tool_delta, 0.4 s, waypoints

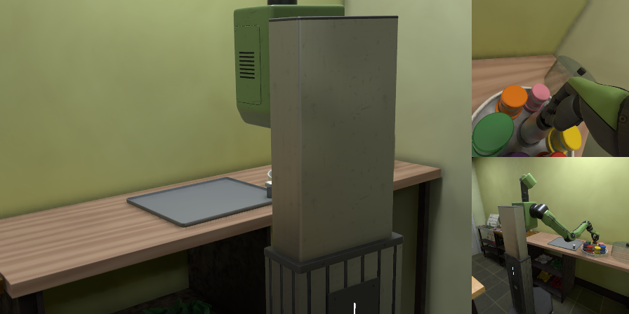R 232 361 1872, 0 100 3, 49 -2 87, 0, tips 14 44 123, 24 48 125, 4 48 124, -10 41 58. Base. Camera 496, -1 21 98, 100 3 0

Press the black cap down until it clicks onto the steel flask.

R498499488502498503530t501474502i501524501m501526502r500499507 B500500500
